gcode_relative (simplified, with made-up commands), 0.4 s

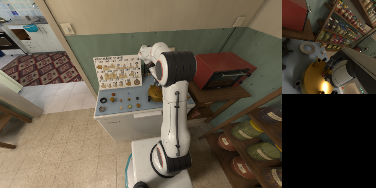R 560 -90 140, -1 -1 -100, -67 -74 1, 10, tips 21 49 176, 34 78 177, 9 84 178, -14 61 79, -31 60 72. Base. Head -8 50. Camera 18 146 708, 64 -9 -77, -14 -99 0

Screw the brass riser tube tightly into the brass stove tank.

G91 G1 X-0.4 Y-0.2 Z3.6 A0.2 B0.2 C8.8 S11.1
M100 (thumb) -16.4 -30.4 11.4
M100 (index) 3.2 11.8 4.1
M100 (middle) 1.3 20.9 10.0
